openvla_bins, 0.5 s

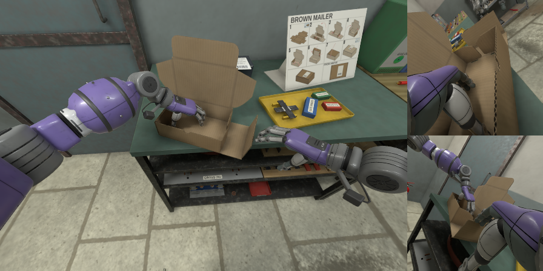R 196 52 466, -43 31 85, -61 -79 -2, 92, tips 15 -7 124, 21 100 125, 4 100 125, -12 101 122. L -60 -41 605, 0 53 85, -98 16 -11, 93, tips 14 9 124, 20 -99 125, 4 -100 125, -13 -101 122. Base. Head -5 51. Camera 459, 0 -63 -78

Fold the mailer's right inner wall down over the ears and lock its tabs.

109 128 138 172 83 148 245 128 128 128 128 128 128 128 128 128 128 128 128 128 128 128 128 128 128 240 128 128 128 128 128 128 128 128 128 128 128 128 128 128 128 128 128
